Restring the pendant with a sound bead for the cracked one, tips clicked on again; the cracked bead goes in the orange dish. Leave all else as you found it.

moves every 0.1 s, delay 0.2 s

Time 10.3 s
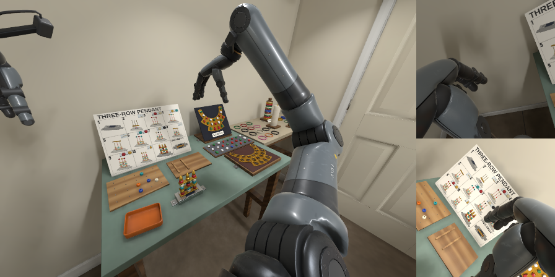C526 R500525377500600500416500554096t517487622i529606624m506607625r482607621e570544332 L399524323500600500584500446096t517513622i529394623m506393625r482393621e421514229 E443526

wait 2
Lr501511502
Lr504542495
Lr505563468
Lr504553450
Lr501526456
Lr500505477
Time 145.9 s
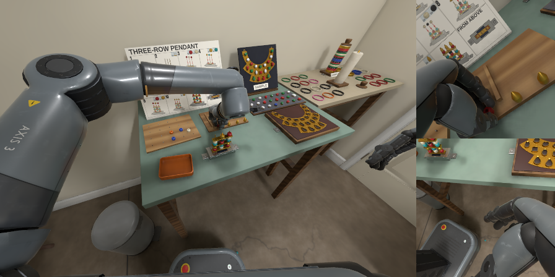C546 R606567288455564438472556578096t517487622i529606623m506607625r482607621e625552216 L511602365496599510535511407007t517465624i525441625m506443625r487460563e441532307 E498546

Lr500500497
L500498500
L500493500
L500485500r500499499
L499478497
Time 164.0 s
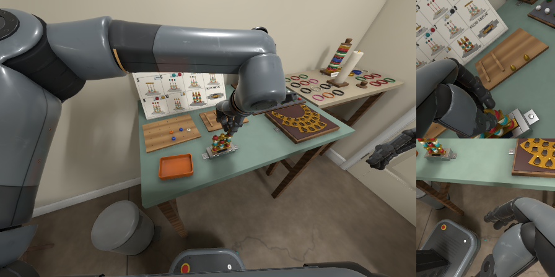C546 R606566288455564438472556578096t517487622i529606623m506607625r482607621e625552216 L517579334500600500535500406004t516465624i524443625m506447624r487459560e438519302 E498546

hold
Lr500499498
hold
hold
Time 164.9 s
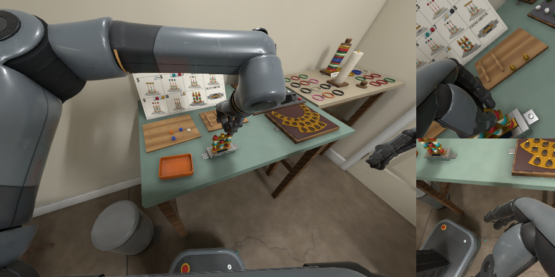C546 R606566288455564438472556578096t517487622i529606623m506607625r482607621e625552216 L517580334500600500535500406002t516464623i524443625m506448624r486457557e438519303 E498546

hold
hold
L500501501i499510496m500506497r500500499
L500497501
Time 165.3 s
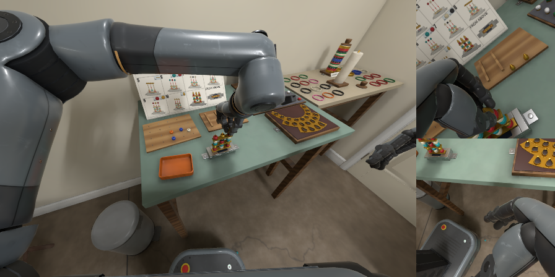C546 R606566288455564438472556578096t517487622i529606623m506607625r482607621e625552216 L517580334500600500535500406002t516464623i524443625m506448623r486457557e438519303 E498546

L500497501
hold
hold
L500499500
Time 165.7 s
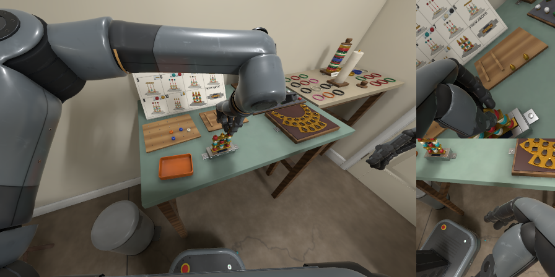C546 R606566288455564438472556578096t517487622i529606623m506607625r482607621e625552216 L517580334500600500535500406002t517464623i524443625m506448624r486457556e438519302 E498546

L500500500t502487496i499507497m500504498
Lt500496499i500503499m500502499
Lt500501500i500499500m500499500
L500500501t500501500i500499500m500499500
Lt500502500i500498500m500498500
Lt500502500i500498500m500497500
Lt500505500i501494500m500491500r500501502
Lt500507499i501494500m500487500r500501505
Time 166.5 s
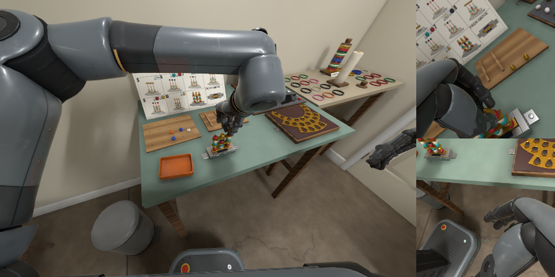C546 R606566288455564438472556578096t517487622i529606623m506607625r482607621e625552216 L517580334500600500535500406007t517467624i525441625m506446624r486457556e438519302 E498546

Lt500505500m500489501r500503506
Lt500502500m500495501r500502506
L500498499r500501505
L500489499t500499500m500501500r500500504
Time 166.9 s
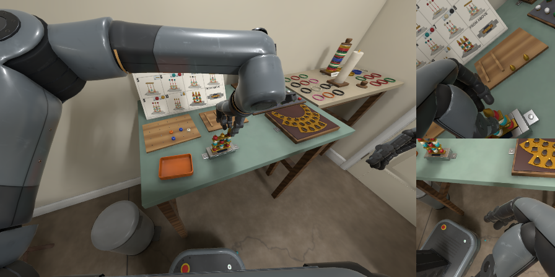C546 R606566288455564438472556578096t517487622i529606623m506607625r482607621e625552216 L517580334500600500535500406023t516473624i525435625m506433624r487460562e438519302 E498546

L500480502
L504479512501500500500
L510484523502500501500
L516499535503500501500
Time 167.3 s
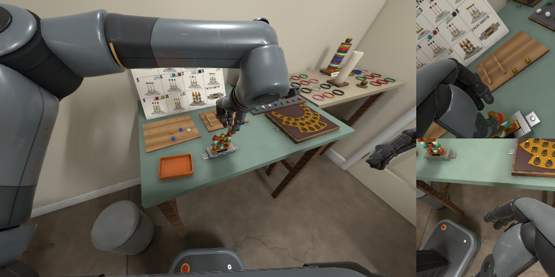C546 R606566288455564438472556578096t517487622i529606623m506607625r482607621e625552216 L518574335500600500535500406022t517472624i525435625m506434625r487460566e438517301 E498546

L519514543503500501500
L519525545503500501500
L518531544504500501500
L517533541505500501500
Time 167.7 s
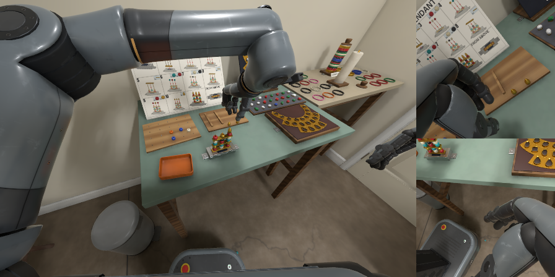C546 R606566288455564438472556578096t517487622i529606623m506607625r482607621e625552216 L524575351498600503535504406021t517472624i525435625m506434624r487460566e449521304 E498546

L516532538504500501500
L513527530503500500500
L508522520
L504513510502500499500
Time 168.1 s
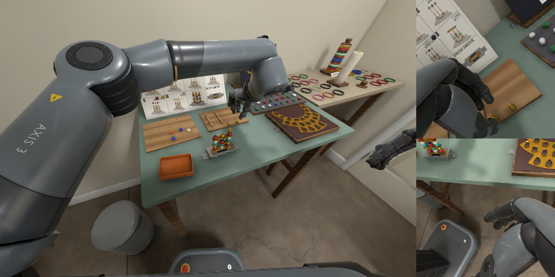C546 R606566288455564438472556578096t517487622i529606623m506607625r482607621e625552216 L531589368496600507535509407021t517472624i525435625m506434624r487460566e462531305 E498546

hold
hold
hold
L499510500t500498500i500501500m500502500
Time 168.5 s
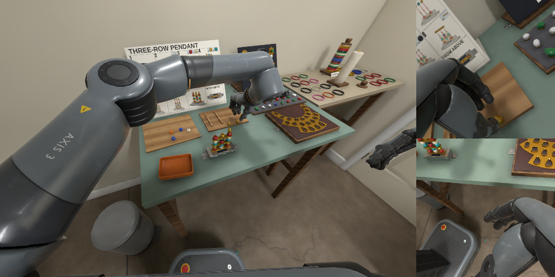C546 R606566288455564438472556578096t517487622i529606623m506607625r482607621e625552216 L533593372496600509536510407021t517472624i525435625m506434624r487460566e464533305 E498546

L499519501t501496499i500502499
L499520500t500498500i500501500
L500515500
L500509500
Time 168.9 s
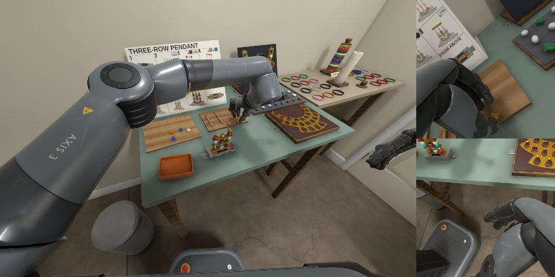C546 R606566288455564438472556578096t517487622i529606623m506607625r482607621e625552216 L533598372496600509535510407018t517470623i525436624m506436624r487460566e464536306 E498546

hold
hold
Lt500498500i500503500m500503500
Lt500495500i500505500m500505500
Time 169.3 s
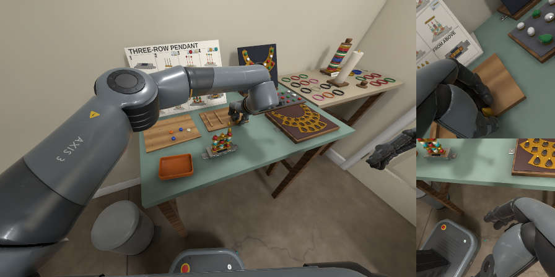C546 R606566288455564438472556578096t517487622i529606623m506607625r482607621e625552216 L533602372497599509535510407018t517470624i525436625m506436624r487460566e464537306 E498546

Li499505500m500505500
Lt500495500i499506500m500505500
Lt500495500i499506500m500505500
Lt500499500i499506500m500505500
Lt500497499i500502499m500501499
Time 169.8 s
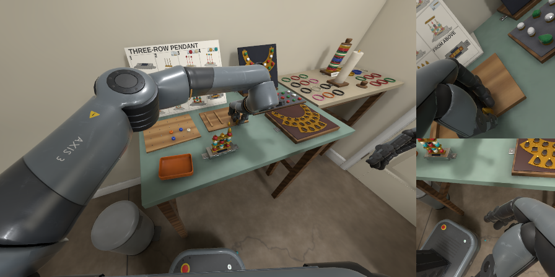C546 R606566288455564438472556578096t517487622i529606623m506607625r482607621e625552216 L533602372497599509536510407007t517465624i525441625m506442625r487460566e464537306 E498546

Lt501493497i500503498m500502498r500499498
Lt501490497r500500497
Li500504499m500503499
Lm500504499r500500497
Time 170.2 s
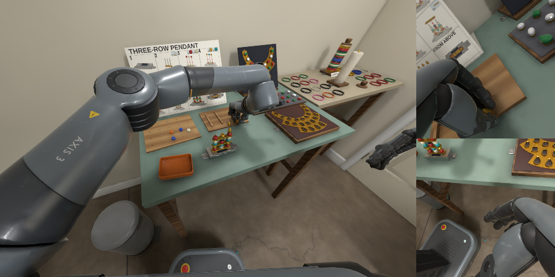C546 R606566288455564438472556578096t517487622i529606623m506607625r482607621e625552216 L533602372497599509536510407005t517465623i524443625m506443624r487460565e464537306 E498546

Lt501493498r500500497
hold
L500499500r500500497
L500496500
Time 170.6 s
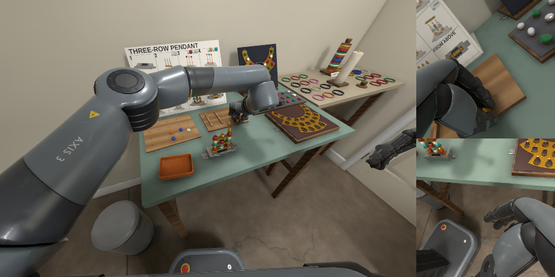C546 R606566288455564438472556578096t517487622i529606623m506607625r482607621e625552216 L533602372497599509535510407004t517464623i524443625m506443625r487460562e464537306 E498546

L500490500
L499481499r500499498
L497475496
L492472486
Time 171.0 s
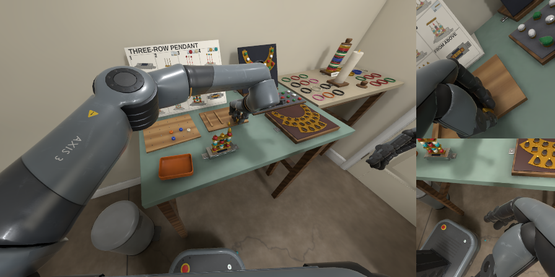C546 R606566288455564438472556578096t517487622i529606623m506607625r482607621e625552216 L533599372497599509536510407004t517464623i524443625m506443625r487460559e464535306 E498546

L487471475r500499499
L483470468
L481469464
L481469463
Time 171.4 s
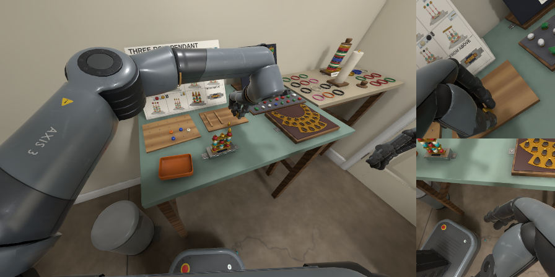C546 R606566288455564438472556578096t517487622i529606623m506607625r482607621e625552216 L529587365497599510535510407004t517464623i524443625m506443625r487458557e455525305 E498546

L481471462
L480478460
L478485458499500501500
L478494460
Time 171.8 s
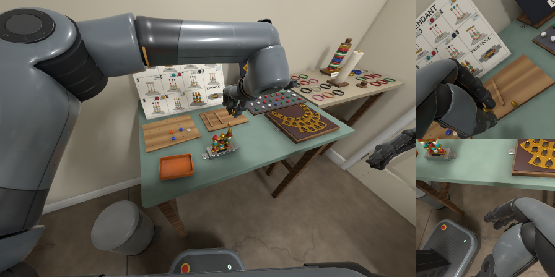C546 R606566288455564438472556578096t517487622i529606623m506607625r482607621e625552216 L521574349497599510535511407004t517464623i524443625m506443625r487458557e443516301 E498546

L481502465
L488511477
L495516490
L499513497
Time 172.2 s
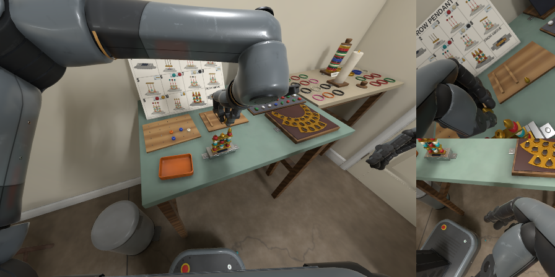C546 R606566288455564438472556578096t517487622i529606623m506607625r482607621e626552216 L512572333497599510535511407004t517464623i524443625m506443625r487458557e435513299 E498546

hold
hold
hold
L500502500
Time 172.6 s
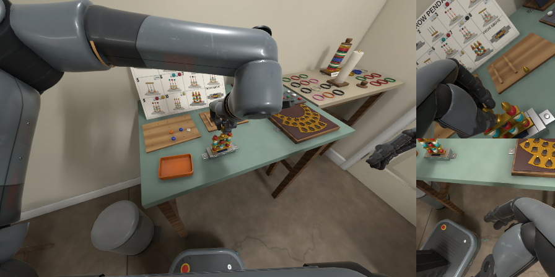C546 R606566288455564438472556578096t517487622i529606623m506607625r482607621e625552216 L512576331496599509535510407004t517464623i524443625m506443625r487458557e435514299 E498546

L500504501
L500505501
L500506500
L500506500
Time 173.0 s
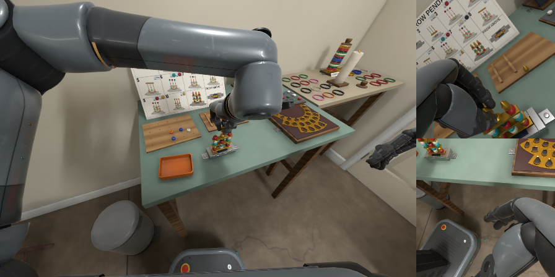C546 R606566288455564438472556578096t517487622i529606623m506607625r482607621e625552216 L512577331496599509535510407004t517464623i524443625m506443625r487458557e435514300 E498546

L500505500
hold
hold
L500501500t500491498i500506498m500505498
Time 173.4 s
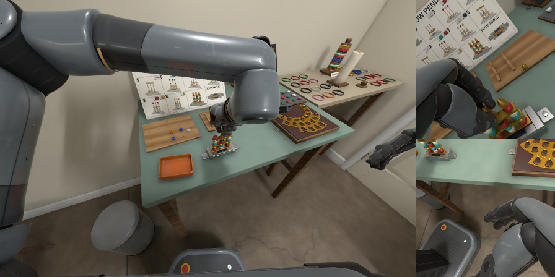C546 R606566288455564438472556578096t517487622i529606623m506607625r482607621e625552216 L512580331496599509535510407004t517464623i524443625m506443625r487458557e435515300 E498546

Lt501486496i499508497m500507497
Lt502484494i499509496m500508495
Lt502483494i499510497m500509496r500499500
Li499509497m500509496
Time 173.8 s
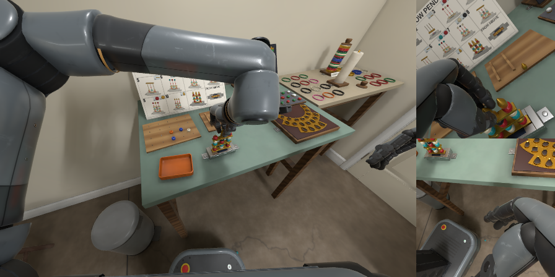C546 R606566288455564438472556578096t517487622i529606623m506607625r482607621e625552216 L512580331496599509535510407003t516463624i524444625m506443625r487458557e435515300 E498546

hold
hold
L500503500
L500505500
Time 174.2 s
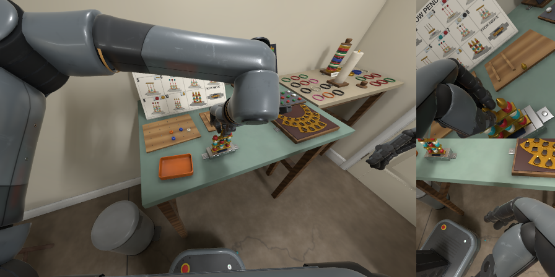C546 R606566288455564438472556578096t517487622i529606623m506607625r482607621e625552216 L512580331496599509535510407003t516463623i524444625m506444625r486457557e435515300 E498546

L500507500500501500500
L500508500
L500508500
L500507500
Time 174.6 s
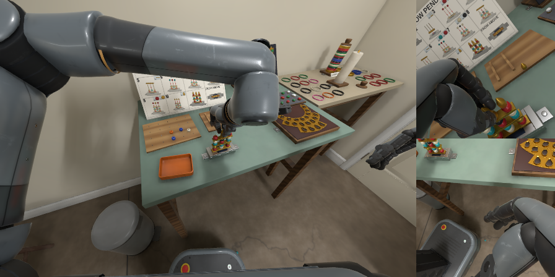C546 R606566288455564438472556578096t517487622i529606623m506607625r482607621e625552216 L512580332496599510535511407002t516463623i524445625m506444624r486457557e435516301 E498546

hold
hold
L500501500
L500496500
L500496500
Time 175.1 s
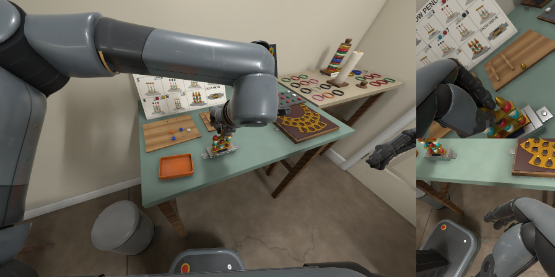C546 R606566288455564438472556578096t517487622i529606623m506607625r482607621e625552216 L512580332496599510535511407002t516463623i524445625m506444624r486457557e435515300 E498546

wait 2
L500499500
L500500500t502487496i500506498m500507497
Lt501496499i500502499m500502499
L500500500t500501500i500499500m500499500
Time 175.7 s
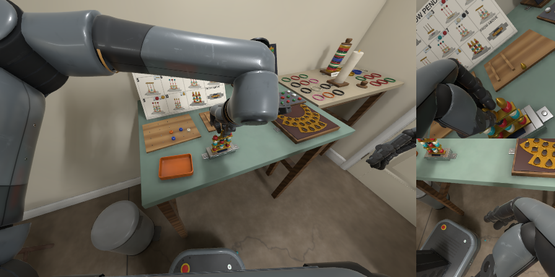C546 R606566288455564438472556578096t517487622i529606623m506607625r482607621e625552216 L512580331496599510535510407004t517464624i524444625m506443625r486457557e435515300 E498546

Lt500501500i500499500m500498500
Lt500501500i500498500m500498500
Lt500502500i500498500m500497500
Lt500505500i501493500m500494500r500501501
Lt500507500i501491500m500492500r500501505
Lt500505500i501493500m500495500r500502507
Li500497500r500502507
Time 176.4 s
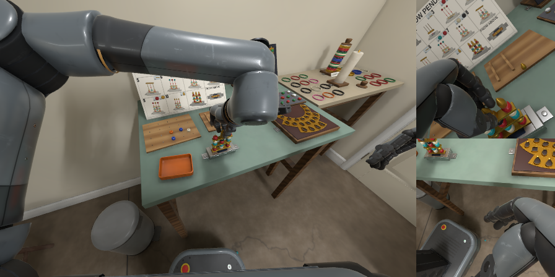C546 R606566288455564438472556578096t517487622i529606623m506607625r482607621e625552216 L512580331496599510535510407013t516468624i525439625m506438625r487458558e435515300 E498546

hold
Lr500500503
L500499500
L500490499r500500501
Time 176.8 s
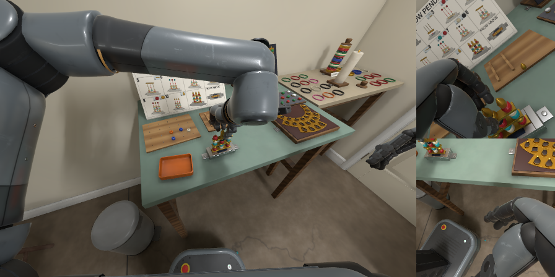C546 R606566288455564438472556578096t517487622i529606623m506607625r482607621e625552216 L512580331496599510535510407021t516472624i525434625m506434625r487460565e435515300 E498546

L500480501
L503477511
L507482522
L511495535
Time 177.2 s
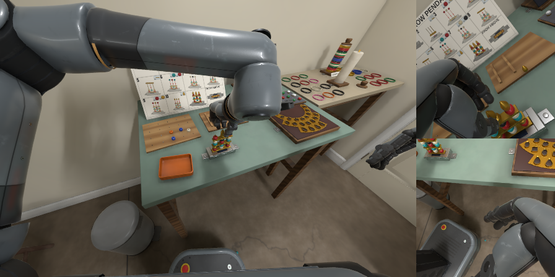C546 R606566288455564438472556578096t517487622i529606623m506607625r482607621e625552216 L512574332496599510535510407021t516472624i525434625m506434625r487460567e435513299 E498546

L514508545
L514522546
L513531542
L512536539
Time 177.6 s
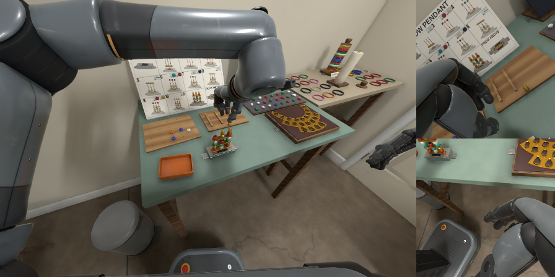C546 R606566288455564438472556578096t517487622i529606623m506607625r482607621e625552216 L517574348496600509535510407021t516472624i525434625m506434625r487460566e442517302 E498546

L511535536
L508530527
L505524517
L502514508
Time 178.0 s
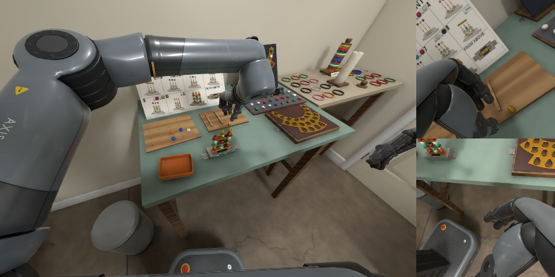C546 R606566288455564438472556578096t517487622i529606623m506607625r482607621e625552216 L522588364496600509535510407021t516472624i525434625m506434625r487460566e450527306 E498546

L501505502
hold
hold
L500509501t501498500i500502500m500502500
